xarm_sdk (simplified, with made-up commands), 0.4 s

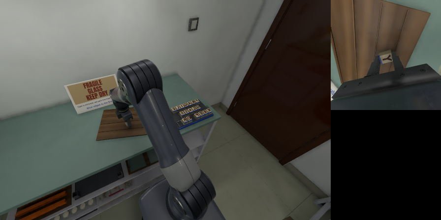R 554 106 890, 0 0 -100, -99 -17 -1, 34. Base. Head -26 47. Camera 14 118 1522, 61 -31 -73, -45 -90 0
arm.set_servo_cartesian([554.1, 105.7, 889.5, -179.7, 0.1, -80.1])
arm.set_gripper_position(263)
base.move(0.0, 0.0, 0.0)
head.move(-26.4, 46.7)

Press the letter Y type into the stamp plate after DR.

arm.set_servo_cartesian([538.0, 73.7, 928.4, -179.7, 0.0, -99.0])
arm.set_gripper_position(186)
head.move(-26.3, 46.7)
